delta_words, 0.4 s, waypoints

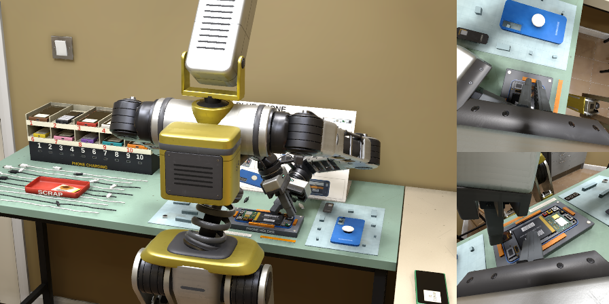R 148 832 1788, -55 47 -69, -79 -1 62, 0. L 192 812 1740, 45 88 -13, -28 0 -96, 8. Base. Camera 871, 0 34 94, 100 -1 0

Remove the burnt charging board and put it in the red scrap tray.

R right 2 down 14 near 2 tipaway 1 tipright 2 L left 4 up 4 away 3 tipaway 0 close 7 B500500500
